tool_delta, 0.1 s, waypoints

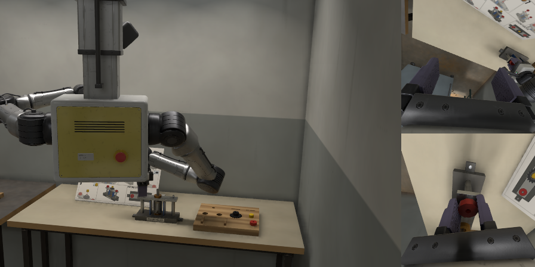R -245 639 1726, 0 100 0, -21 0 98, 31. L -530 376 1806, 0 100 0, 99 0 12, 94. Base. Camera 760, 1 20 98, 100 -3 0

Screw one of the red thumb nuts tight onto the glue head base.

R499501500500500500510 L500501500 B500500500
